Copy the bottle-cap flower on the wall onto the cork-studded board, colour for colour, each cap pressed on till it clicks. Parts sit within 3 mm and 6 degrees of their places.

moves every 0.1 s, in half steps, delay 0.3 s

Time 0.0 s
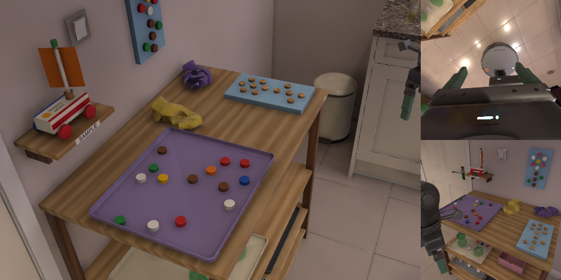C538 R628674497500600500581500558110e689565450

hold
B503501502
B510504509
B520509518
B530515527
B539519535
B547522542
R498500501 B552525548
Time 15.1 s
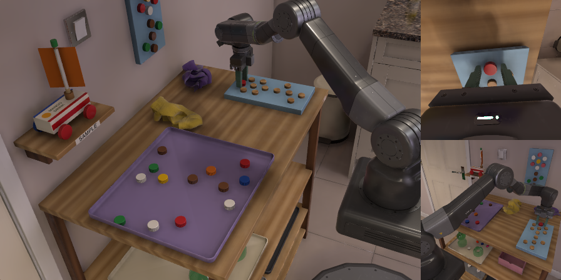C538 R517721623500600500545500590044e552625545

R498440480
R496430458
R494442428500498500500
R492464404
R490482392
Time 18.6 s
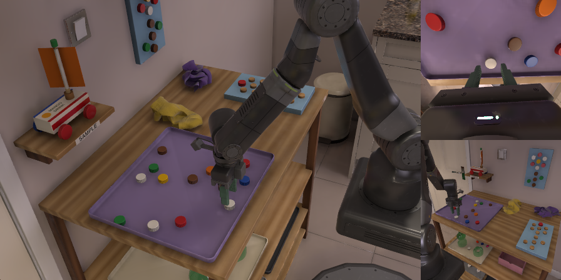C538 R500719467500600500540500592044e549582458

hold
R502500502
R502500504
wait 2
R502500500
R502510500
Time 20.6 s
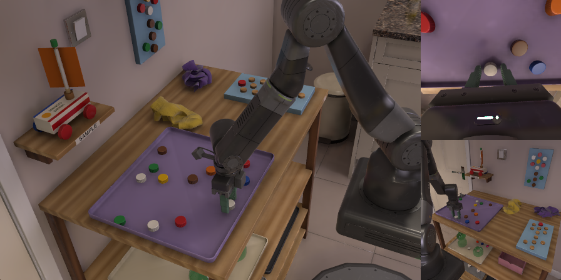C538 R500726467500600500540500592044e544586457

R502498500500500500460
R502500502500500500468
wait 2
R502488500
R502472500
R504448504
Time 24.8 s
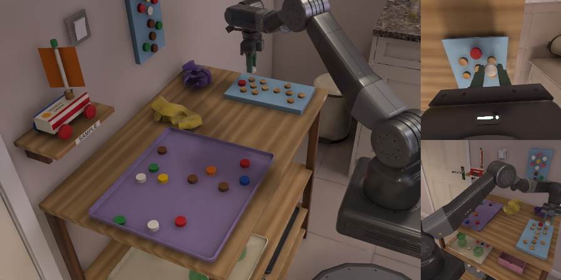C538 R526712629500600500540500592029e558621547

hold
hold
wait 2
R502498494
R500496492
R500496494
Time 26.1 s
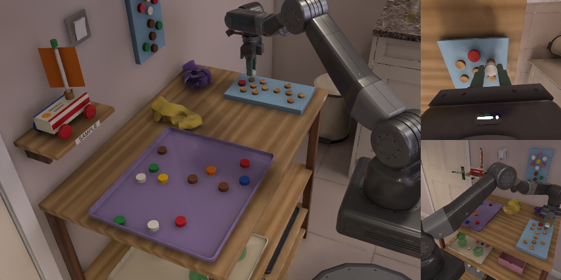C538 R526715629500600500540500592029e558623548

R502516498
R502518498
R500518498
R500518498
R500520498
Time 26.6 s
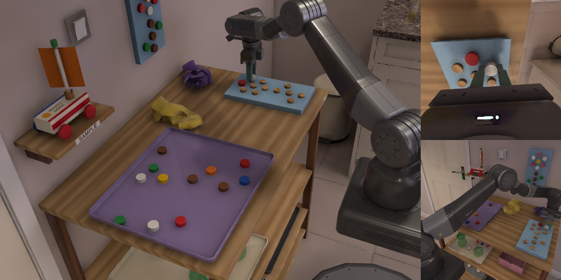C538 R526721629500600500540500592029e557626549

R500524498
hold
R502520496
R502512496
R502502496
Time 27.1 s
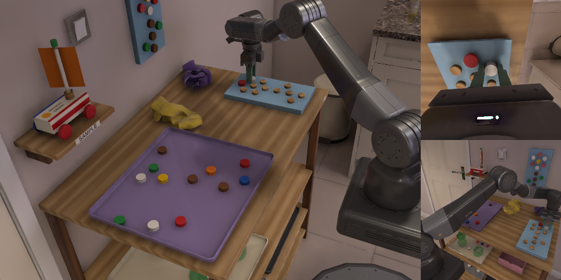C538 R526722629500600500540500592029e557627549

R502500496
hold
hold
R502500496498500500515
hold
hold
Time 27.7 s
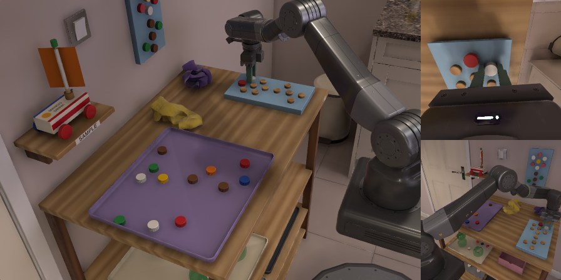C538 R526722629500600500540500592029e557626549

hold
hold
hold
hold
hold
R500486498
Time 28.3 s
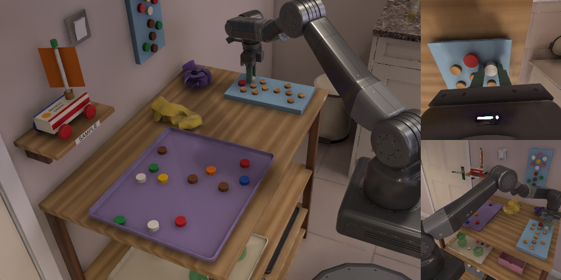C538 R526722629500600500540500592029e557626549

R500468498
R494446490
R486430476502500502500
R470432454
R454452428502502502500
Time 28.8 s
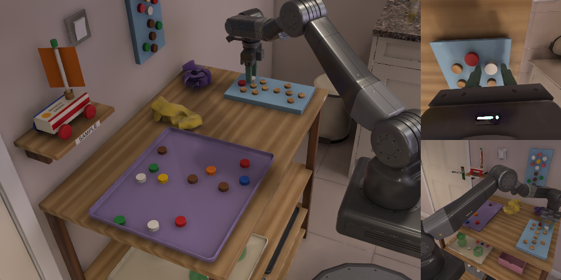C538 R526718629500600499540500592044e557624548

R442474412
R438488404500502502500
R438496404500502504500
R440498404
R438496404502502502500
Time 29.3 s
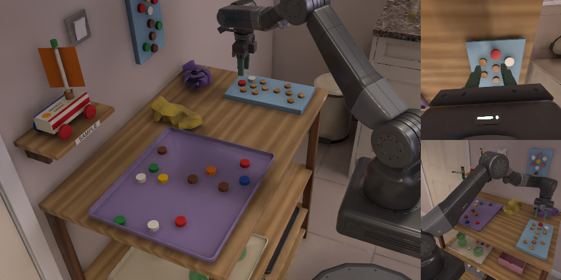C538 R515705612499600501541500591044e554609534

R438498404
R438498404500502502500
R438498404500502504500
R438498404
R440498404500502502500
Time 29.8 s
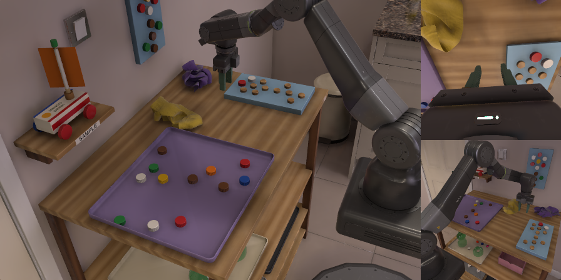C538 R498705587497600502543499590044e547601519

R438498404500502502500
R438498404502502502500
R438498406502502504500
R438498406
R440498406500502502500
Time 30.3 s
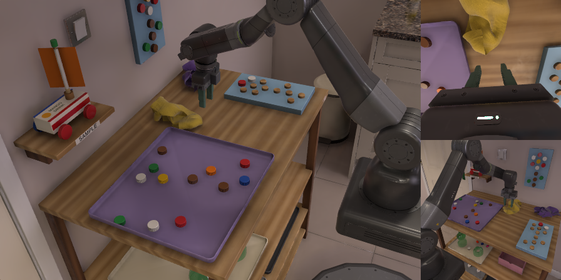C538 R480705561495600503544500590044e541597504

R438498406500502502500
R438498406500502504500
R440498406
R440500406500502502500
R438500406502502502500
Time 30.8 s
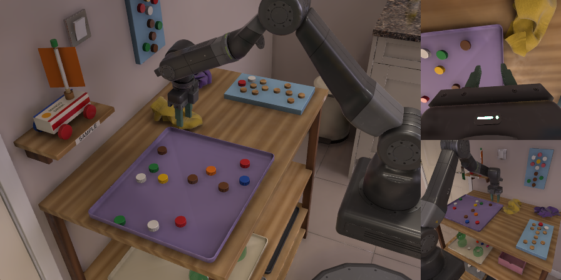C538 R463705536492600504546500589044e534598491

R438500406502502504500
R440502406
R444516416
R450534432500502504500
R464548456
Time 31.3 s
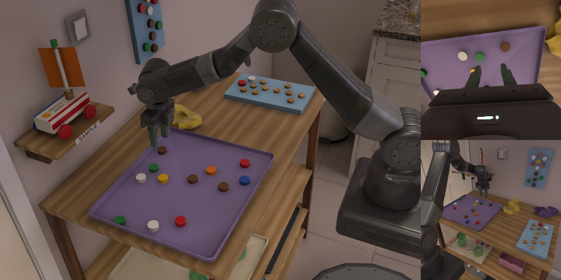C538 R446705510490599506548499588044e527603477

R480548480
R490540496500502502500
R496528500
R500516500500500502500
R502504502
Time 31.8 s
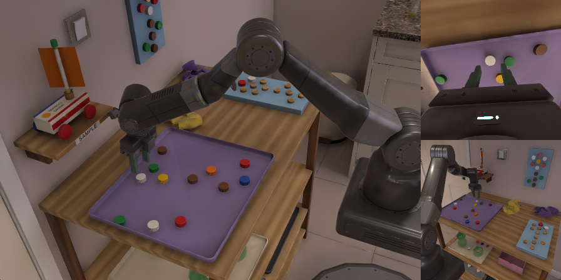C538 R435716497489599506549500587044e519612472

hold
hold
hold
hold
hold
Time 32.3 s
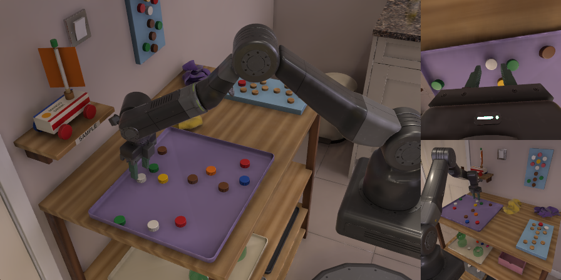C538 R435719497488599506549500587044e519613472

R504498504
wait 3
R502510502
R500522502
R498526502
R498522502
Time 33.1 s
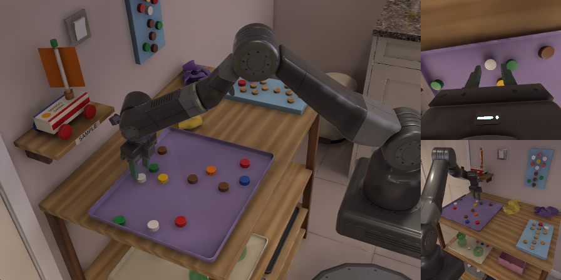C538 R435719498488599506549500587044e518613472

R500516502
R502510502
hold
hold
hold
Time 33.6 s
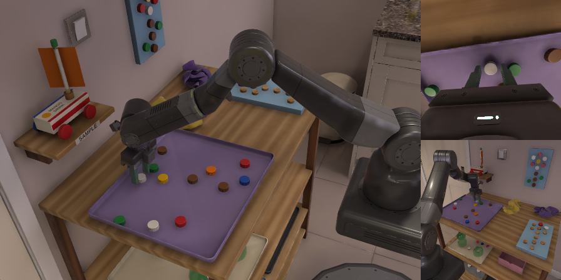C538 R434725498488599506549500587044e516617473

R502498500500500500460
R502498500500500500460
R502498500500500500460
R502498502500500500461
hold
hold
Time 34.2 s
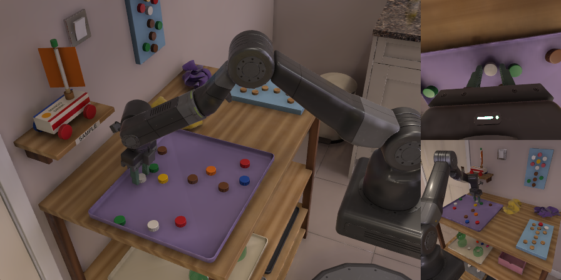C538 R434726498488599507549500587029e516617473

R504488500
R506472498
R510448498
R516428502
R528422518
R544428544
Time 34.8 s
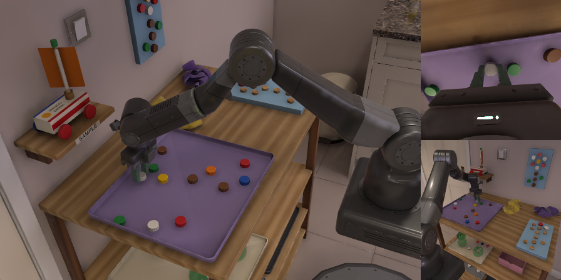C538 R435722498488599507549500587029e518614472

R556448566
R562474580
R564492588
R564496590
R566498588
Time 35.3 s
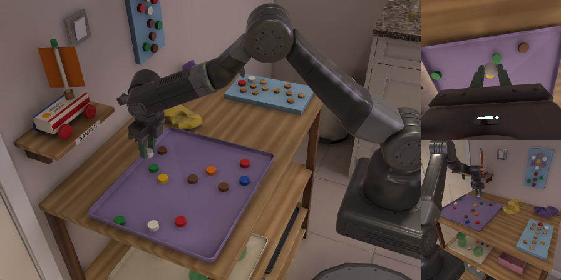C538 R443706506488599506549500587029e527602476

R566498588
R564498588
R562498588
R564500588
R564498588
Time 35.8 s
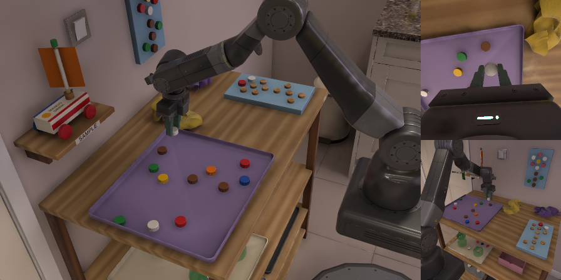C538 R462705532488599506549500587029e537595491

R564498588
R564498586
R564498586
R562498588
R562498588
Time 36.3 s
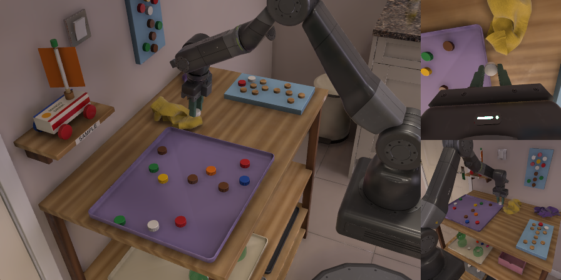C538 R479705557488599506549500587029e544594503

R564498588
R564498586
R562500586
R562500586
R562498586
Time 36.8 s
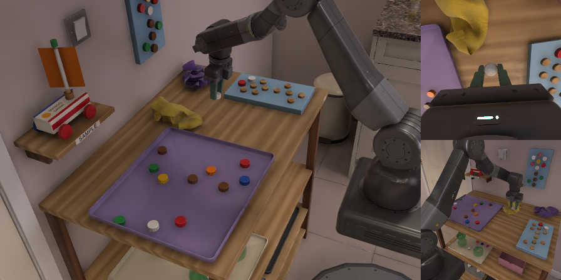C538 R496705581488599506549500587029e551596517

R560504582
R554512574
R542522556
R528530534
R514532516
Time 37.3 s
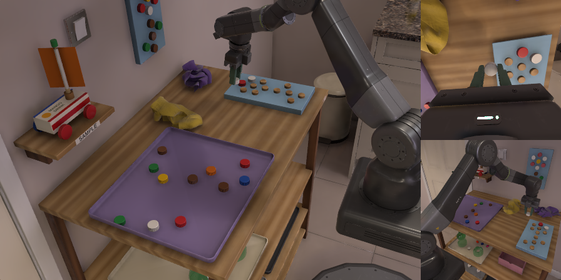C538 R512706604488599506549500587029e557602530

R506524506
R502514500
R500504496
R500500496
hold
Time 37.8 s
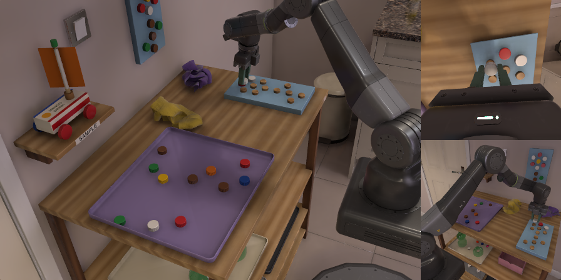C538 R518713611488599506549500587029e557607535

hold
hold
hold
R500496494
hold
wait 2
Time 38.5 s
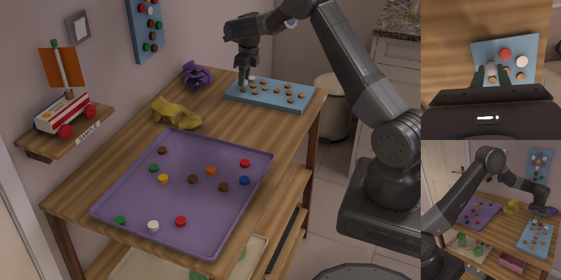C538 R517714611488599506549500587029e557607535

R500508498
R500518498
R500520496
R500518496
R500518498
R502518498
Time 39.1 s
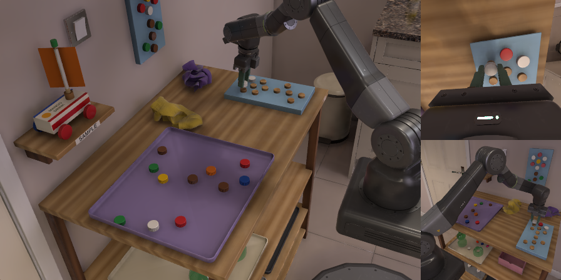C538 R517717611488599506549500587029e557608536

R502518498
R500516498
R500516498
R500520498
R500522498
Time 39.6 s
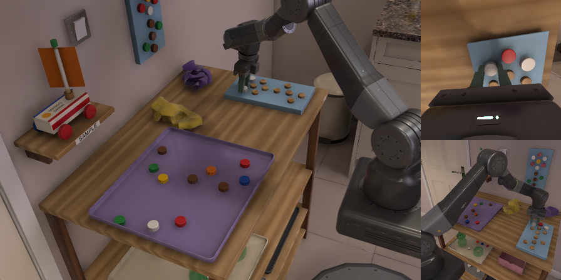C538 R517721611488599507549500587029e556610537

R500520498
R500512496
R502502496
hold
hold
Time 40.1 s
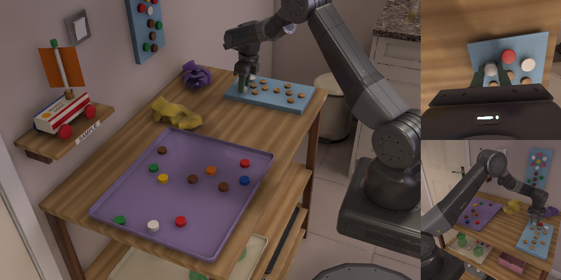C538 R517721611488599507549500587029e556610537

R502498498500500500500
hold
hold
hold
R500498498500500500511
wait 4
R500488496
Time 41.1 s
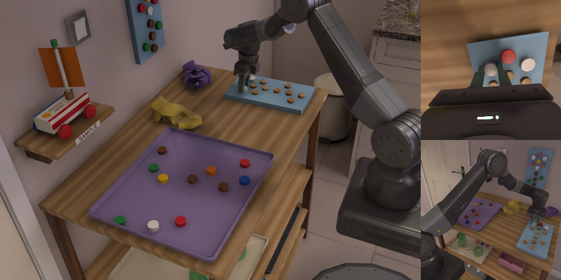C538 R517721611488599506549500587032e556610537

R500478496
R502478498494500490500
R502484498488500478500
R500494498488500480500
hold
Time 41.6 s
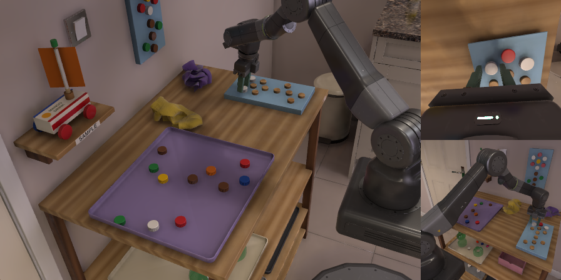C538 R517718611489599506549500587040e556610537

R504496498500500498500
hold
R500498496500500500472
hold
hold
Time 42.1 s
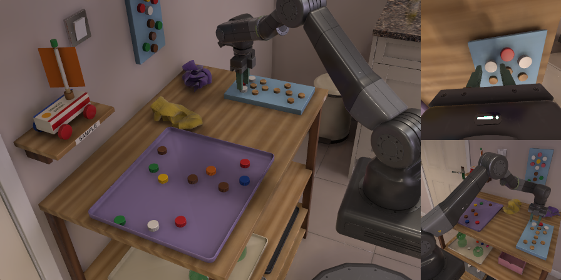C538 R518717611500600500549500587040e553613538

hold
hold
hold
hold
R500506498
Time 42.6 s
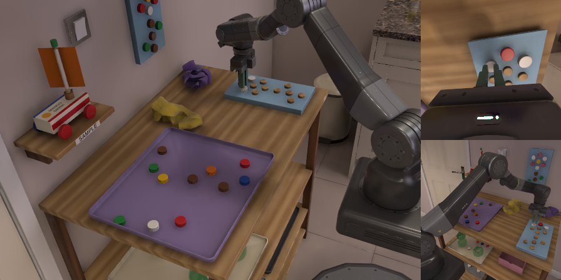C538 R517717611500600500549500587012e553613538

R500516498
R502522498
R502522498
R502528498
R502534498
R502534498
hold
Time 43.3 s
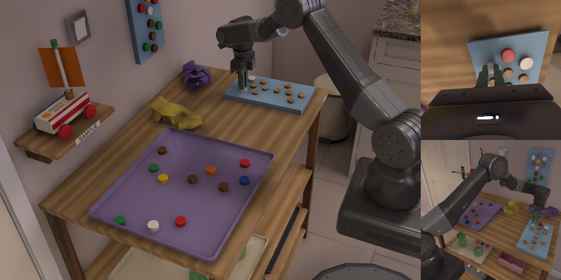C538 R517719611500600500549500587012e553615539

R502524498
R502512498
R502502498
R502494498
R502492498
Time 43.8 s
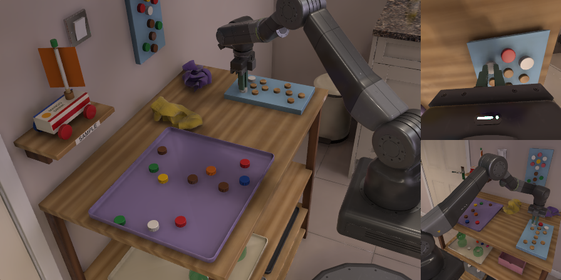C538 R517719611500600500549500587012e553615538

R502492498
hold
hold
R500480496500500500532
R498460492
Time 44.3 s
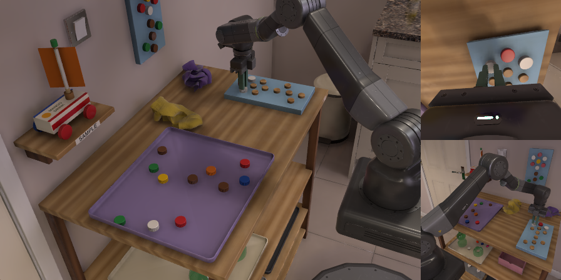C538 R517719611500600499549500587012e553614538

R488442476
R478440456
R462456432502498500500
R452476414
R446490404
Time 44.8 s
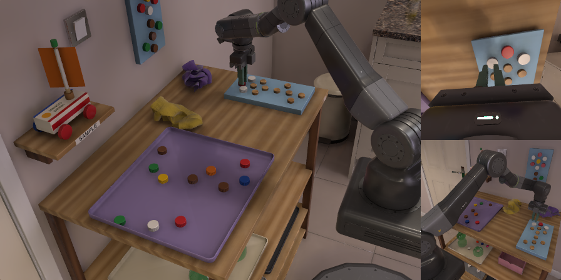C538 R515710608500600499549501587019e554608533

R448496404
R448498404498498500500
R446498404
R446498404
R448498402
